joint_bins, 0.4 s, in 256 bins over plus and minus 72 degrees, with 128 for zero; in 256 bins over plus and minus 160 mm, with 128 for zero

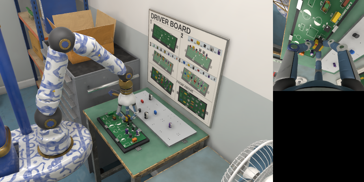R joints -3 13 2 123 -1 44 -5, 426 31 81, 2 0 -100, 98 19 2, 27, tips 0 -21 147, 19 11 147, -19 12 147. Torso joints 469. Base. Camera 92 -901 879, 32 77 -55, 92 -38 -1

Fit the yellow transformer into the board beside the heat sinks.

128 129 128 139 128 116 128 22 128 128 128 128 128 128 128 128 128 128 128 128 128
